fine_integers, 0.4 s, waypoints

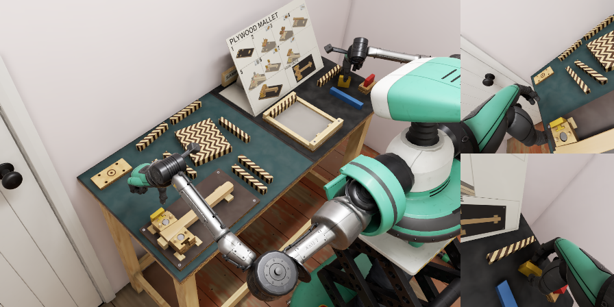R 561 -334 53, 0 0 -100, 63 -78 0, 25, tips 15 27 124, 23 67 125, 7 67 126, -10 40 66, -22 40 59. L 465 574 154, 0 2 -100, -98 -21 -1, 65, tips 15 -7 124, 24 -87 125, 6 -87 125, -10 -40 66, -22 -39 60. Base. Camera -228 837 1116, 52 -40 -75, -61 -79 0
56053,-33404,5346,29624,10409,-1,2542,1512,2662,12383,2336,6694,12513,652,6714,12565,-985,4034,6577,-2167,3951,5948,46485,57433,15375,-24290,19611,232,6457,1483,-716,12443,2373,-8658,12518,630,-8688,12494,-1012,-4011,6602,-2153,-3865,5975,0,0,0

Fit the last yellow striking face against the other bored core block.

56089,-33402,5229,29630,10397,6,1863,1512,2962,12383,2336,6294,12513,652,6114,12465,-967,4042,6627,-2150,3951,5952,46480,57425,15387,-24289,19610,231,6441,1491,-726,12445,2364,-8579,12544,625,-8629,12536,-1017,-4020,6563,-2108,-3915,5939,0,1,-3
